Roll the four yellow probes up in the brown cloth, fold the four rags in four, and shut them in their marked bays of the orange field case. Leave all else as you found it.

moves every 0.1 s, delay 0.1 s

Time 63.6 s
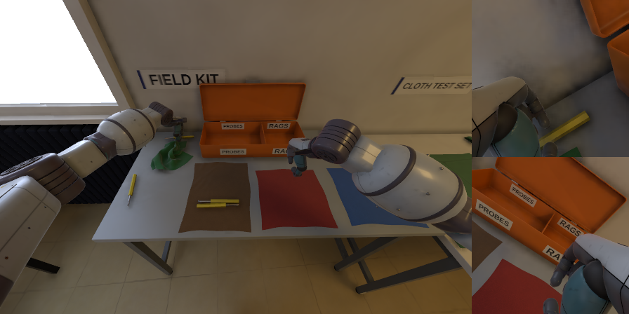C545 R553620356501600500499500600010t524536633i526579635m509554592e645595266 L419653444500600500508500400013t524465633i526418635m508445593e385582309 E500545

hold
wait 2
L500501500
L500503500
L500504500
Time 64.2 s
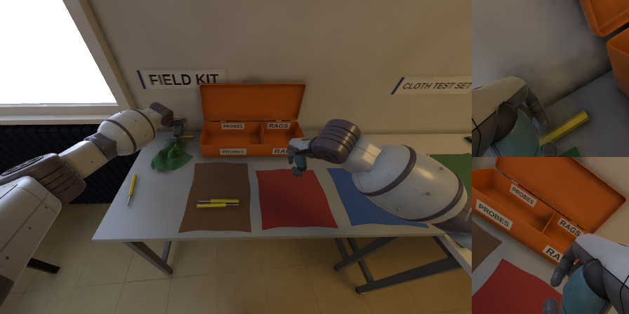C545 R553620356501600500499500600010t524536633i526579635m509554592e645595266 L419654444500600500508500400013t524465633i526418635m508445593e385583309 E500545

L500503500
L500502500
L500503500
L500503500
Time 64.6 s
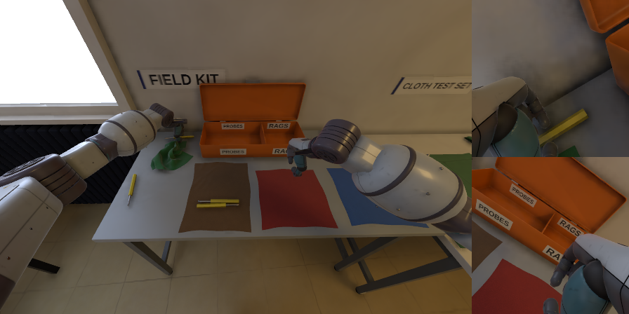C545 R553620356501600500499500600010t524536633i526579635m509554592e645595266 L419655444500600500508500400013t524465633i526418635m508445593e386583309 E500545

L500503500
L500502500
L500503500
L500503500
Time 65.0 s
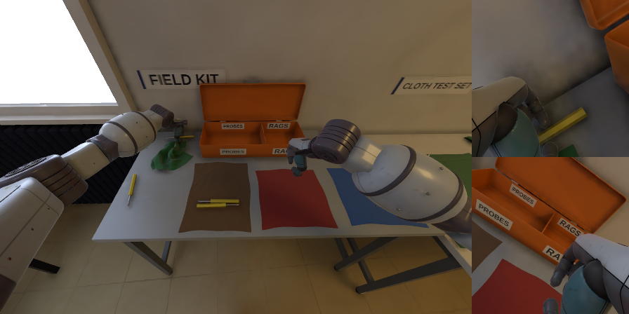C545 R553620356501600500499500600010t524536633i526579635m509554592e645595266 L419656444500600500508500400013t524465633i526418635m508445593e386584309 E500545

L500504500
L500500500
hold
Lt500501500
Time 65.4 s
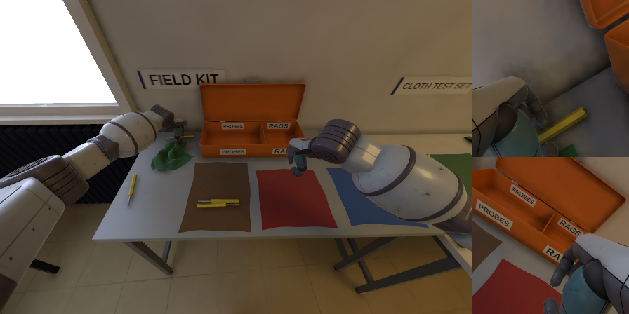C545 R553620356501600500499500600010t524536633i526579635m509554592e645595266 L419657444500600500508500400013t524465633i526418635m508445593e386584310 E500545

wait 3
Li499499501
L500501500
hold
hold
Lt500499500i500501500
Lt500496500i500504500
Lt500495500i501505500
